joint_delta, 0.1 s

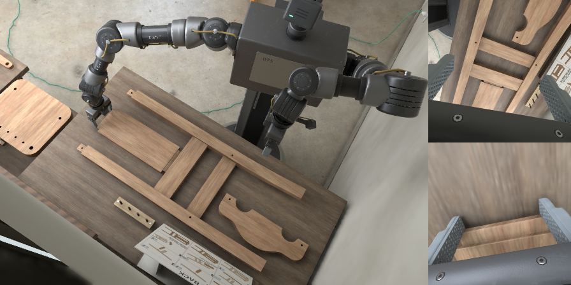R joints 58 79 -119 68 -30 12 16, 261 -723 16, 0 -1 -100, -96 29 0, 96. L joints 136 5 -97 110 -69 42 100, 386 17 520, 0 0 -100, 99 -15 0, 110. Torso joints 869. Base. Camera 927 -108 1551, -41 -4 -91, -27 96 7

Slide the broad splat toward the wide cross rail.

R503502504518496486507500 L500501500500500500500500 B500500500
